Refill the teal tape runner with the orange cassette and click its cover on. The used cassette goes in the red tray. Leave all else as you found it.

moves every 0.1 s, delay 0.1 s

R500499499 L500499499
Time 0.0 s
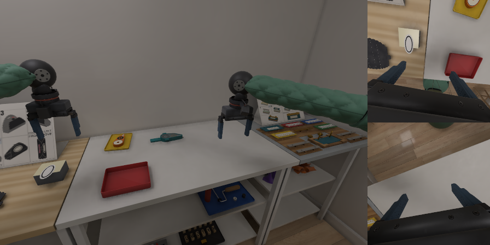C524 R554585396500600500402500480110e661549330 L390575376500600500598500520110e322537270

R498498501500499500500 L502499501501501500500
R495498503500497500500 L505499504501503500500
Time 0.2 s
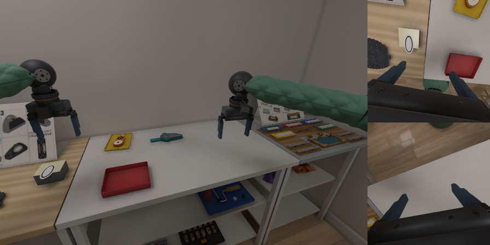C524 R554585397500600500402500479110e660549331 L390575376500600500598500520110e322537270

R486498511500491500500 L512498514503508500500
R474499521500484500500 L521498527505513501500
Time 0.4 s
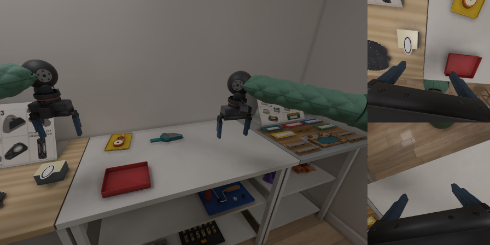C524 R551585399500600500403500474110e658548333 L392575379500600502599500515110e323537273

R464500529500479500500 L529499537507518501500
R459500533500476500500e456497538 L535500543509521500500e523499539
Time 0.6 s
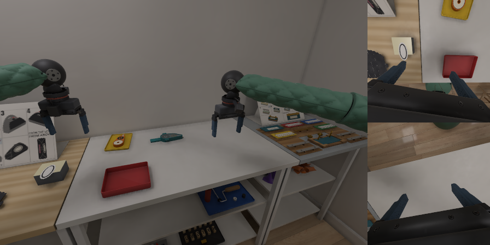C524 R544585405500600499408500460110e651548340 L398575387500600506600500502110e327536280

R456498535501474500500e452496538 L537499545510523499500e524499538
R455497535501473500500e450497536 L538497544510523498460
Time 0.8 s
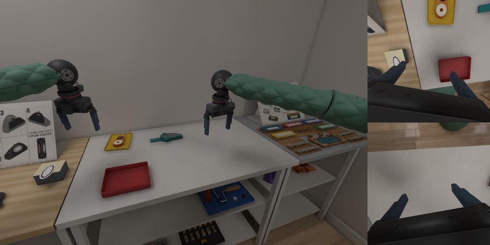C524 R535585412500600499417500444110e642547346 L406575396502599513599500486110e332535286

R456497534501473500500 L538496544510523497460
R456498535501474500500 L538497544510523497460
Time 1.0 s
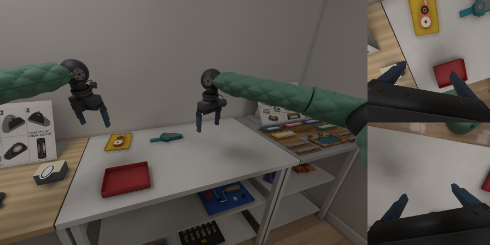C524 R524585421500600499433500425110e632546353 L415574408508598520594500466080e336536293

R457499535501475501500 L538498544509523496460
R455500535501474501500e444502528 L540501545509523495460e529514537
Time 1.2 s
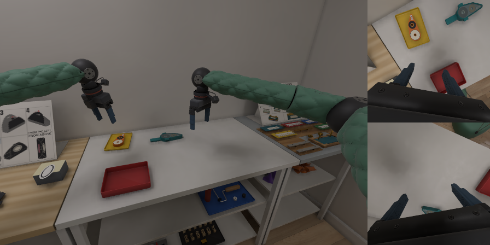C524 R514585429500600499449499414110e622546359 L424574418514596523587499450066e342538300

R457505535501474500500e443503525 L539505544508523495460e530516536
R457509534501474500500e442506523 L538511542508522494460e532522537
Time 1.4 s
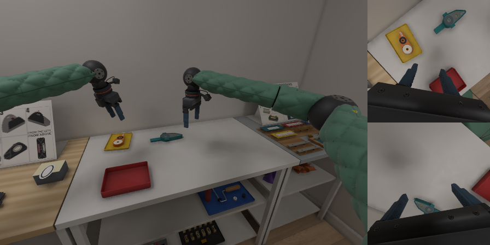C524 R508586434500600499461499408110e612546363 L430576424520595525580499440034e347540307

R458517534501475500500e442512521 L538519541508522494466e532529535
R462521532501477501500e445514518 L534526538507520494500e532533533
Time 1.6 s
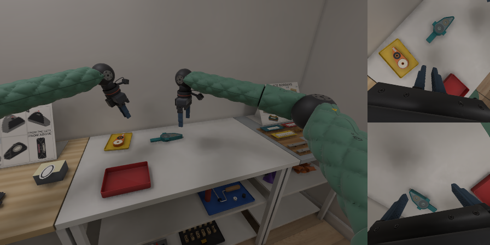C524 R498590442500600499479499402110e600547367 L438580434528592526569500427000e353545314

R465525528501478501500 L532530534505518494500e533534531
R466527527502479500500 L532534533505518494500
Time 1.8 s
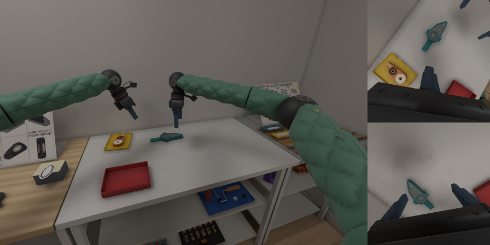C524 R491595448500600499496499400110e591550370 L445586441535590525558499419000e359551319

R468526526502481500500 L530535530504517494500
R469526525501481500500 L528536529504516493500
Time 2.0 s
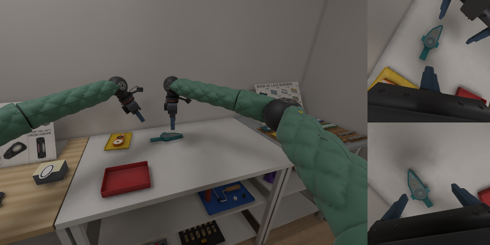C524 R484601453500600499510499400110e581552372 L451594448542588522547499412000e366558325

R473525522501483500500 L525537525503514494500e540535525
R477523518501486501500 L520538521503512496500e538533521
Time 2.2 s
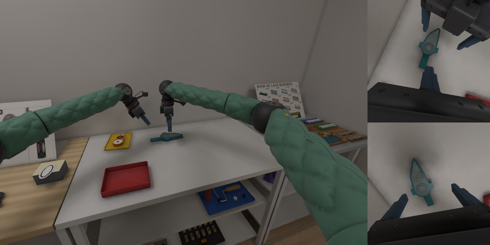C524 R477608459500600499525499403110e572556373 L457604455549585518535499406000e373565329

R486517511501491501500 L513530513502508497500e531526517
R495510505 L506523504
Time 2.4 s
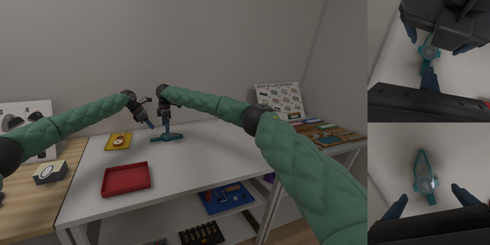C524 R474612461500600499531499405110e567558373 L460611457552584516530499405000e378569332

R499503501501499500500 L503511500
L500505499
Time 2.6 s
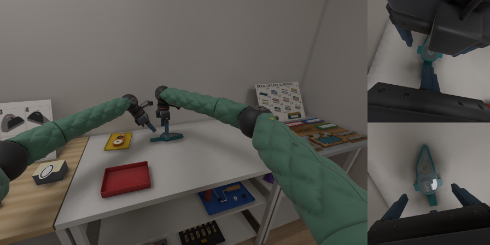C524 R474613462500600500531500405110e566558373 L460613457552584516531500405000e378571332

hold
hold
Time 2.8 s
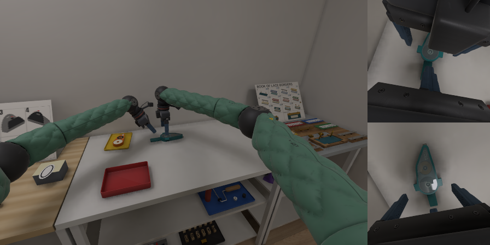C524 R474613462500600500531500405110e566558373 L460613457552584516531500405000e378572332

hold
hold
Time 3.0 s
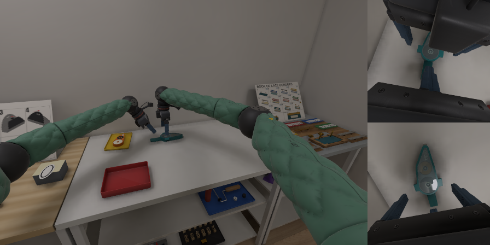C524 R474613462500600500531500405110e566559373 L460613457552584516531500405000e378572332

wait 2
R501498498
R501497497 L501497498
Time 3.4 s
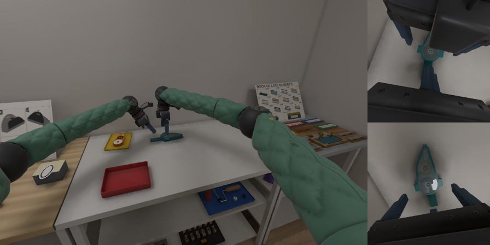C524 R474613462500600500531500405110e566558373 L460613457552584516531500405000e378572332

L501496497
R501497498
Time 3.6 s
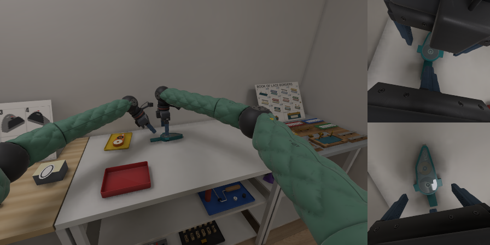C524 R474613461500600500531500405110e566558373 L460613457552584516531500405000e378571332

hold
hold
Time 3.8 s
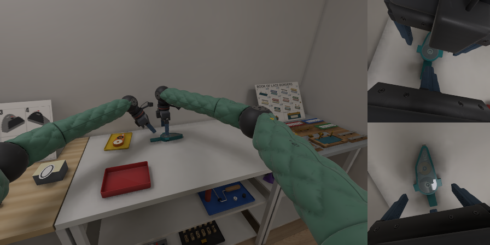C524 R474612461500600500531500405110e567558373 L460613457552584517531500405000e378571332

R501502499
R503507500500499500500 L501499499
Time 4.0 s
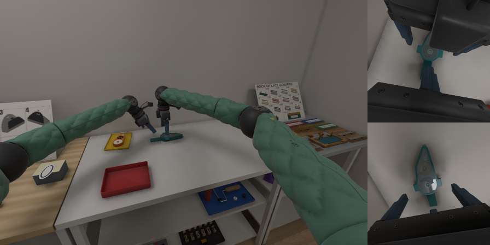C524 R474613461500600500531500405110e567559373 L460613457552584516531500405000e378571332

R503513500 L506501501
R502517499 L511504502500499500500
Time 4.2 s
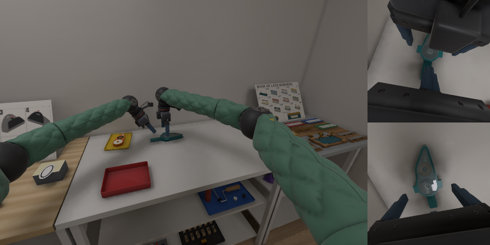C524 R475616462500600500531500405110e567560373 L461613457552584517531500405000e379572332

R501518499e488513501 L511511502
R501516499e486511501 L506516501
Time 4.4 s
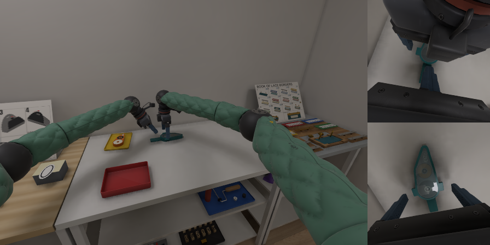C524 R475621462500600500531500405110e567562373 L463617458552584517532499405000e380573333

R500512499 L503516499
R500508498500499500462 L501512499
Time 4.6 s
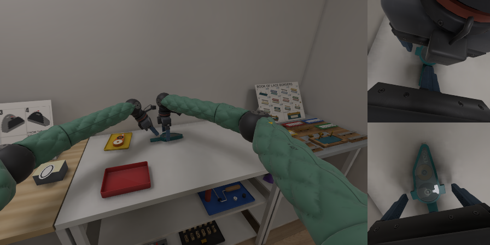C524 R475623462500600500531500405110e567563373 L464620458552584517532499405000e381575333

R500503498 L501508499
R500500499 L501504499
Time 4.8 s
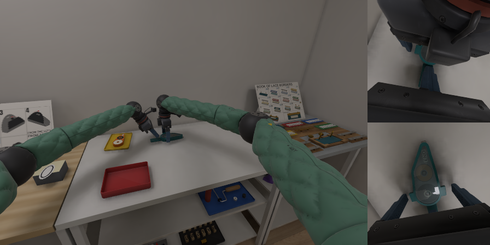C524 R475625462500600500532500405097e567564373 L464622458552584517532499405000e381576333

R500499499 L501502498
L500503498
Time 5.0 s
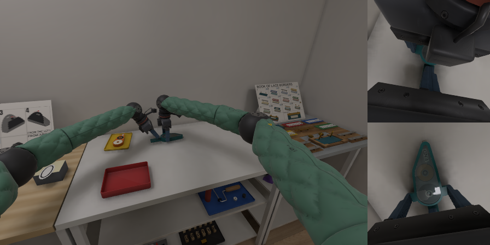C524 R475625462500600500532500405085e567564373 L464623458552584517532500405000e381577333

L500506499
L500509499
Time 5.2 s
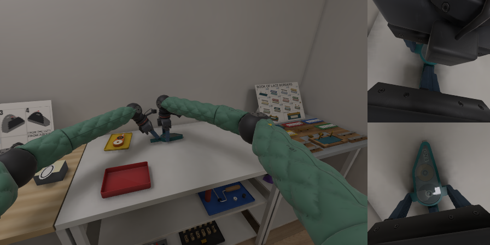C524 R475625462500600500532500405085e567564373 L464624458552584517532500405000e381577333

L500510499
hold
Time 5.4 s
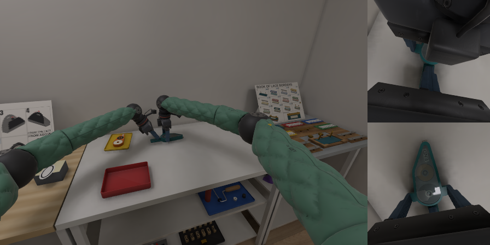C524 R475625462500600500532500405085e567564374 L464624458552583517532500405000e381578334

L500511499
hold
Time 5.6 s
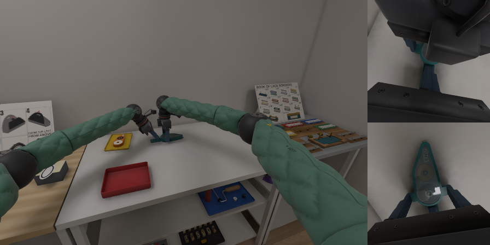C524 R475625462500600500532500405085e566565374 L464624459553583517532500405000e381578334

hold
R501497499
R501495499
R501489499
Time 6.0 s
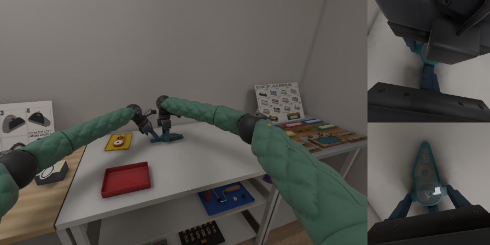C524 R475625463500600500532500405085e566565374 L464624459553583517532500405000e381579334

R501480499 L500510499
R501473499 L500508499
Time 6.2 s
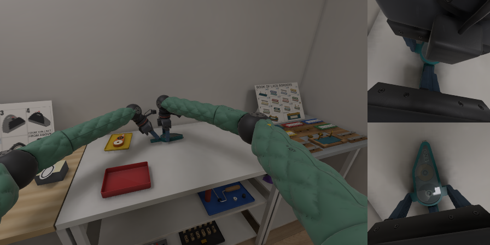C524 R475621463500600500532500405085e566563374 L464624459553583517532500405000e381579334

R503469497 L500504499e510501505
R510466492 L500492499e509495505
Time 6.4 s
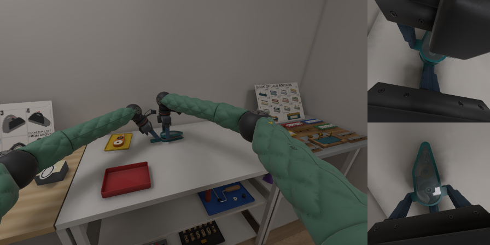C524 R475617462500600500532500405085e567560374 L464624459553583517532500405000e381578334

R521467486 L500479499e509490506
R534473478e536491496 L502468499500500502500
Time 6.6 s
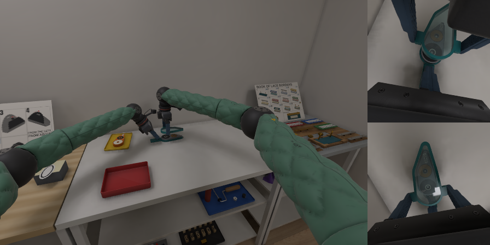C524 R479609459500600500532500405085e574557372 L464621458552584517532499405000e381575333

R544479471e548495493 L504467498500500504500
R548488468e550501491 L508481499498500509500
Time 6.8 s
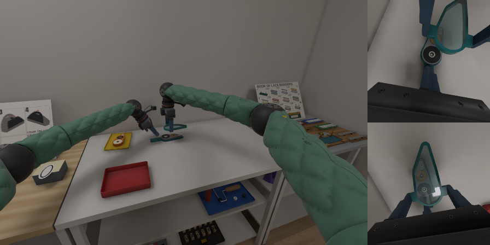C524 R486605455500600500532500405085e586554371 L464616458551584517532499405000e381570333

R548496469e548504489 L512494502495500516540
R546499471 L517502505492499522540
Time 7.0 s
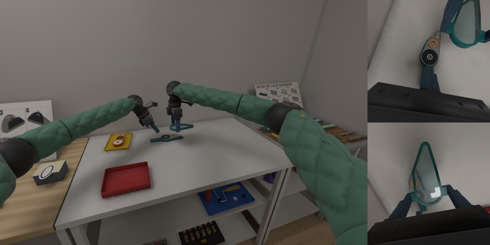C524 R495603449500600501532501405085e598554368 L465613459544588515532500405000e387566337

R541500474 L519503505491499526540
R531499480 L518502504492500525540
